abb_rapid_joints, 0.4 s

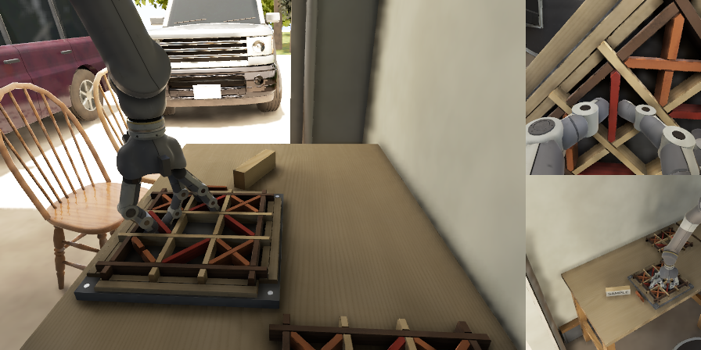R joints 50 40 19 127 -42 24 -11, 394 -204 46, -4 4 -100, 99 9 -4, 7, tips 0 -16 176, 30 108 169, 0 14 178, -30 108 169. Torso joints 880. Base. Camera 263 -755 396, 51 74 -44, 82 -58 -3
MoveAbsJ [49.5,40.4,19.3,127.3,-42.0,24.2,-11.3], vmax, fine, tool0;
g_MoveTo 6.7;
Set_thumb [0.0,-16.4,175.6];
Set_index [30.3,107.8,169.1];
Set_middle [0.0,13.6,178.2];
Set_ring [-30.3,107.8,169.4];
Set_torso [879.9];
Set_base [0.0,0.0,0.0];

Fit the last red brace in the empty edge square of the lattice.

MoveAbsJ [49.3,40.5,19.0,127.3,-42.1,23.9,-11.0], vmax, fine, tool0;
g_MoveTo 14.9;
Set_thumb [0.0,-20.7,175.8];
Set_index [30.3,107.5,169.3];
Set_middle [0.0,17.2,178.5];
Set_ring [-30.3,108.4,169.3];
